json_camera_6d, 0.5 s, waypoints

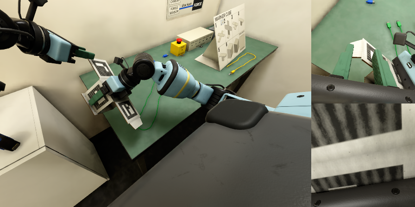R -201 -16 469, -78 51 36, 32 -17 93, 92. L -229 -165 398, 32 -16 94, 84 51 -20, 32. Base. Camera 1231, 0 -63 -77
{"right": {"position": [-0.201, -0.016, 0.469], "rotation": [-0.535, -0.845, 0.028, 0.317, -0.170, 0.933], "gripper": 0.092}, "left": {"position": [-0.229, -0.165, 0.398], "rotation": [0.441, -0.848, -0.292, 0.839, 0.506, -0.200], "gripper": 0.032}, "base": [0.000, 0.000, 0.000]}

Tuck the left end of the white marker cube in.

{"right": {"position": [-0.202, -0.016, 0.468], "rotation": [-0.535, -0.844, 0.028, 0.316, -0.170, 0.933], "gripper": 0.085}, "left": {"position": [-0.256, -0.126, 0.439], "rotation": [-0.106, -0.986, -0.128, 0.943, -0.059, -0.328], "gripper": 0.025}, "base": [0.000, 0.000, 0.000]}
